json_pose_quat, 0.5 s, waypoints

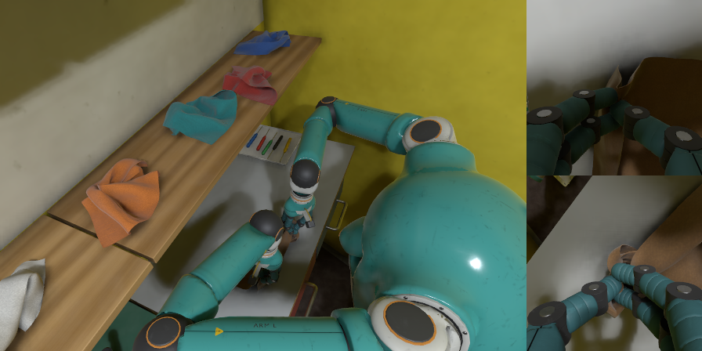R 334 -88 872, 10 1 -99, 71 70 8, 0, tips 0 -3 145, 12 6 147, -12 5 148. L 359 92 880, 11 0 -99, 99 0 11, 0, tips 0 5 146, 12 -6 147, -12 -1 146. Base. Camera 141 428 1659, 34 -61 -71, -91 -42 -7
{"right": {"position": [0.334, -0.088, 0.872], "rotation": [0.045, 0.384, 0.922, 0.023], "gripper": 0.000, "thumb": [0.000, -0.003, 0.145], "index": [0.012, 0.006, 0.147], "middle": [-0.012, 0.005, 0.148]}, "left": {"position": [0.359, 0.092, 0.880], "rotation": [0.040, 0.707, 0.705, 0.038], "gripper": 0.000, "thumb": [0.000, 0.005, 0.146], "index": [0.012, -0.006, 0.147], "middle": [-0.012, -0.001, 0.146]}, "base": [0.000, 0.000, 0.000]}

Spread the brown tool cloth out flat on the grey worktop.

{"right": {"position": [0.334, -0.089, 0.871], "rotation": [0.038, 0.384, 0.922, 0.021], "thumb": [0.000, 0.021, 0.130], "index": [0.012, -0.013, 0.137], "middle": [-0.012, -0.016, 0.136]}, "left": {"position": [0.360, 0.092, 0.875], "rotation": [0.028, 0.708, 0.705, 0.027], "thumb": [0.000, -0.001, 0.143], "index": [0.012, 0.000, 0.144], "middle": [-0.012, 0.002, 0.144]}}
